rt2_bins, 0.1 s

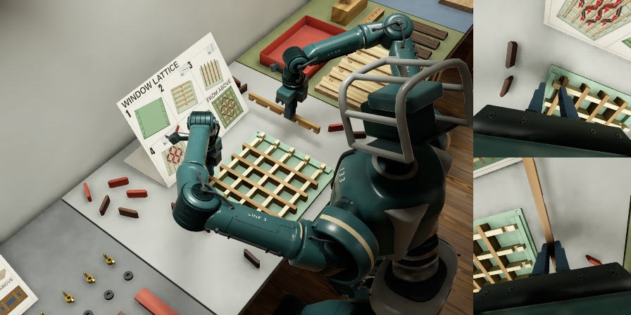R 432 -222 90, 0 0 -100, -3 -100 0, 11. L 489 130 78, -1 0 -100, 14 -99 0, 26. Base. Camera -140 805 1161, 41 -53 -74, -80 -60 -1

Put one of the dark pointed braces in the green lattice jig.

0 116 141 128 128 128 128 254 139 144 128 129 128 132 194 128 128 128
